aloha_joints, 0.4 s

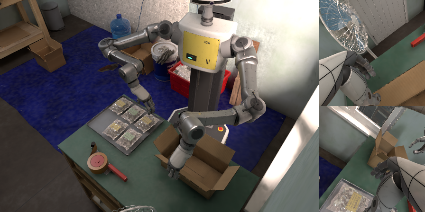R joints 40 66 -41 135 80 -63 -3, 493 -170 934, 0 0 -100, 28 96 0, 92, tips 10 -3 134, 25 105 135, 6 105 135, -11 106 131. L joints 69 39 -50 78 59 -80 35, 796 174 990, -17 3 -99, -96 21 17, 44, tips 14 -20 134, 25 -79 135, 6 -81 135, -11 -84 132. Torso joints 698. Base. Camera 1318 389 2003, -59 -33 -73, -47 88 -3
[1.211, 0.673, -0.870, 1.363, 1.031, -1.401, 0.608, 0.43, 0.014, -0.020, 0.134, 0.025, -0.079, 0.135, 0.006, -0.081, 0.135, -0.011, -0.084, 0.132, 0.703, 1.145, -0.710, 2.363, 1.402, -1.103, -0.053, 0.89, 0.010, -0.003, 0.134, 0.025, 0.105, 0.135, 0.006, 0.105, 0.135, -0.011, 0.106, 0.131, 0.698, 0.000, 0.000, 0.000]

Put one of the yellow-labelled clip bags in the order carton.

[1.186, 0.661, -0.884, 1.350, 1.033, -1.409, 0.600, 0.46, 0.014, -0.019, 0.134, 0.025, -0.083, 0.135, 0.006, -0.083, 0.135, -0.011, -0.084, 0.132, 0.602, 1.073, -0.795, 2.286, 1.256, -1.039, -0.128, 0.89, 0.010, -0.003, 0.134, 0.025, 0.106, 0.135, 0.006, 0.105, 0.135, -0.011, 0.106, 0.131, 0.698, 0.000, 0.000, 0.000]
